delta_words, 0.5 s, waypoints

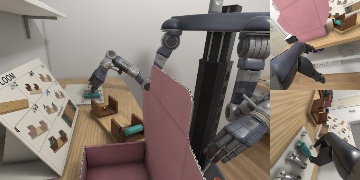R -236 329 888, -60 79 -14, 22 0 -98, 19, tips 15 23 125, 15 71 125, 7 43 74, -10 40 66, -21 39 59. L 273 343 415, -34 93 10, 82 25 51, 96, tips 15 12 123, 21 -106 124, 4 -106 125, -13 -107 122, -28 -104 102. Base. Camera 391, 1 34 94, 100 -3 0

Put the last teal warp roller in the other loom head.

R down 32 near 1 close 1t500500500i499499500m500500500r500500500l500500500 L right 0 tipaway 0 B500500500
